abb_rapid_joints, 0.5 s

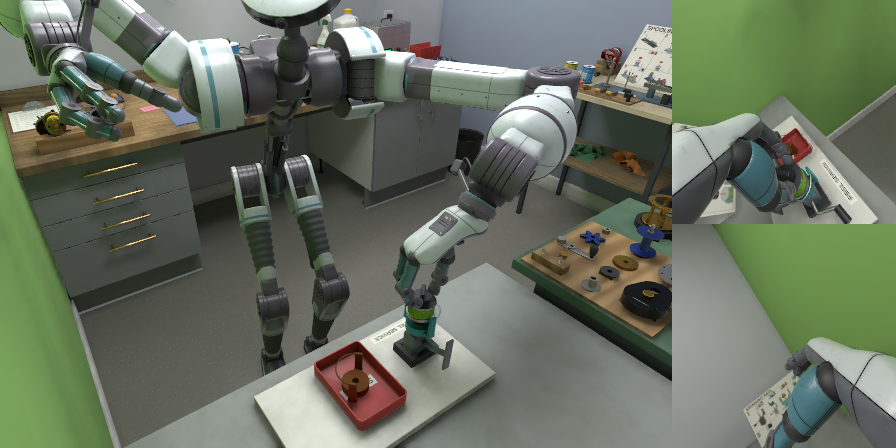R joints 55 141 -25 135 -55 -13 -108, 595 -349 518, 57 73 -38, 82 -54 19, 119, tips 21 -14 152, 30 130 154, 6 130 155. L joints 123 43 -91 99 110 -58 -32, 725 49 174, 0 0 -100, -12 99 0, 24, tips 21 -36 153, 35 -80 154, 9 -81 154. Torso joints 379. Base. Camera 1271 -335 735, -78 31 -54, 37 93 0
T_ROB_R: MoveAbsJ [55.3,140.6,-25.0,135.0,-55.0,-13.1,-108.1], vmax, fine, tool0;
T_ROB_R: g_MoveTo 119.0;
T_ROB_R: Set_thumb [21.4,-13.6,151.9];
T_ROB_R: Set_index [29.9,129.6,153.6];
T_ROB_R: Set_middle [5.8,130.3,154.5];
T_ROB_L: MoveAbsJ [123.3,43.2,-91.0,99.2,110.2,-57.7,-32.4], vmax, fine, tool0;
T_ROB_L: g_MoveTo 24.1;
T_ROB_L: Set_thumb [20.8,-35.7,152.8];
T_ROB_L: Set_index [34.5,-79.5,154.5];
T_ROB_L: Set_middle [9.1,-80.8,154.1];
Set_torso [379.2];
Set_base [0.0,0.0,0.0];

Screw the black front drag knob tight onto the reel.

T_ROB_R: MoveAbsJ [55.6,140.5,-25.0,134.9,-55.1,-12.9,-108.0], vmax, fine, tool0;
T_ROB_R: Set_thumb [21.2,-13.5,151.9];
T_ROB_R: Set_index [30.0,129.5,153.6];
T_ROB_R: Set_middle [5.7,130.2,154.5];
T_ROB_L: MoveAbsJ [119.9,29.5,-86.0,78.9,125.5,-93.5,-89.5], vmax, fine, tool0;
T_ROB_L: g_MoveTo 9.1;
T_ROB_L: Set_thumb [22.6,-51.4,148.7];
T_ROB_L: Set_index [32.9,-70.3,151.7];
T_ROB_L: Set_middle [8.8,-74.8,152.2];
Set_torso [378.1];
